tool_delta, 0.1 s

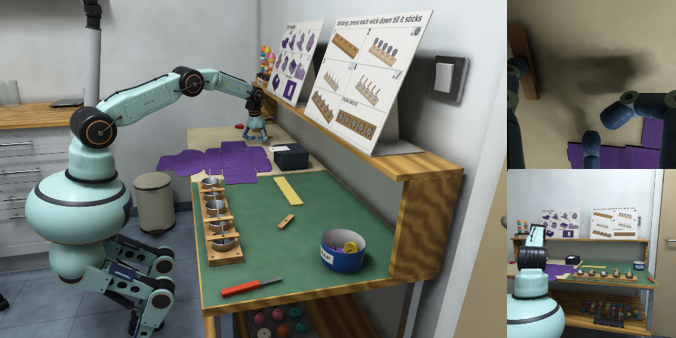R 18 501 1582, 9 98 19, -44 21 -87, 65, tips 0 -83 146, 16 9 108, -17 9 109. Base. Camera 503, 0 38 93, 100 1 0

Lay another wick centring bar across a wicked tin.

R497501502499500500499t500502501i500500500m500500500 B500500500
